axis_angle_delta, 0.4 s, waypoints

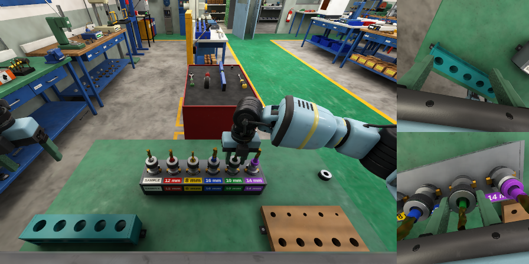R 439 -131 149, 1 1 -100, -1 -100 -1, 42. L 352 439 260, 1 1 -100, 35 -94 0, 90. Base. Head 0 42. Camera 94 0 599, 74 0 -67, 0 -100 0

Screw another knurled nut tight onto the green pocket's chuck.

right position: 0.0 -0.1 0.0; rotation: 0.01 0.01 -1.00 50.9; gripper: 3.3
left position: 0.0 0.0 0.0
base: 0.0 0.0 0.0
